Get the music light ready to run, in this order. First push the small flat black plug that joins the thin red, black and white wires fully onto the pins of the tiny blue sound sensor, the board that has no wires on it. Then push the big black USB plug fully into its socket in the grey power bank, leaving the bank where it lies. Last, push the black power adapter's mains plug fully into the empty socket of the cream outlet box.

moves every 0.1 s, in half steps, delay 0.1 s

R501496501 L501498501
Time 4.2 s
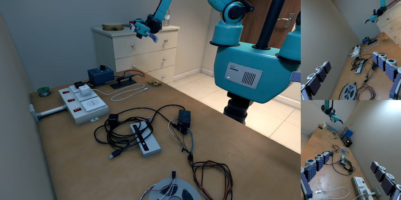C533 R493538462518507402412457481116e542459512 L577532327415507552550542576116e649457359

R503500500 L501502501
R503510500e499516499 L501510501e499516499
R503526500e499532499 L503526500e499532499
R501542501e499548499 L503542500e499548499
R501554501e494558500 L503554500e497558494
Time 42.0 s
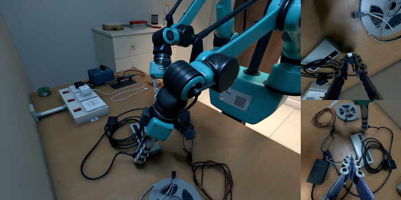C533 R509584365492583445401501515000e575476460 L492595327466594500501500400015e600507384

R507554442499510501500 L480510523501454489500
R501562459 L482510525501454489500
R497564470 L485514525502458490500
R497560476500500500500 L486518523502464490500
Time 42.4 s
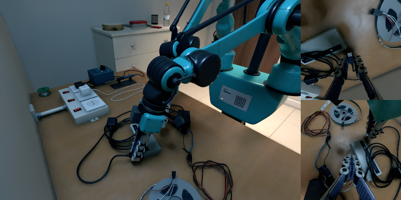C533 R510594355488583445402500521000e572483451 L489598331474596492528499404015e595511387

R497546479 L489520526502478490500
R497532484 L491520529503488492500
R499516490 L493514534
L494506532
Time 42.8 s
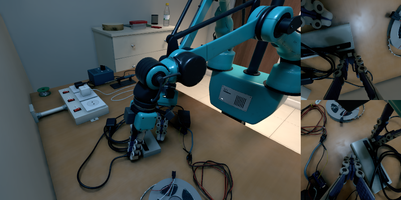C533 R509603351488583445402500521000e569488447 L487602335480597490540499408015e592516389

L497500524
hold
hold
hold
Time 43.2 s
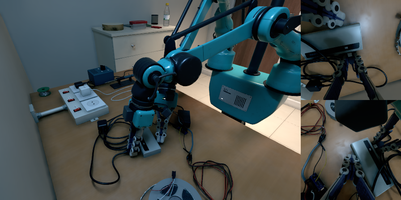C533 R510603351488583445402500521000e569488447 L486602339480598490540499408015e592515390

hold
hold
hold
hold
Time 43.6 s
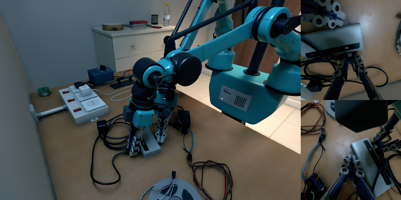C533 R510603351488583445402500521000e569488447 L486602339480598490540499408015e592515390

hold
hold
hold
hold
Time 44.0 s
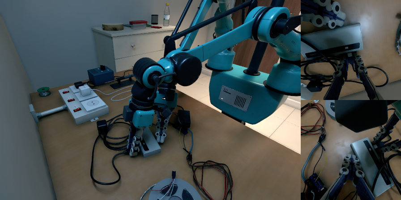C533 R510603351488583445402500521000e569488447 L486602339480598491540499408015e592515390

hold
hold
hold
hold
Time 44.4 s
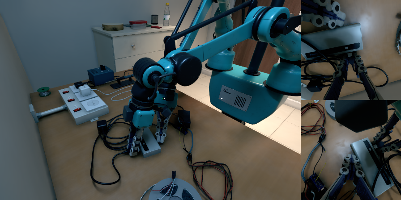C533 R510603351488583445402500521000e569488447 L486602339480598491540499408015e592515390

hold
hold
L505496506499500501500
L508496509498502504500
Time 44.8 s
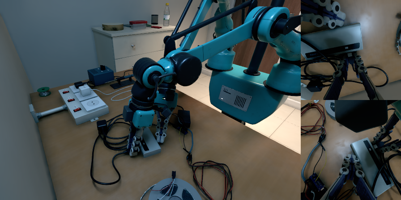C533 R509603351488583445402500521000e569488447 L486602339480598490540499408015e592515390

R500496500 L511496509
L510496508
R497496500 L508496503
L508498503
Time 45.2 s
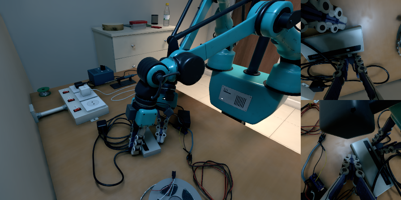C533 R509603351488583445402500521000e569488447 L487602340478597490539499408015e593511391

R497496500 L508498503
L510496505
hold
hold
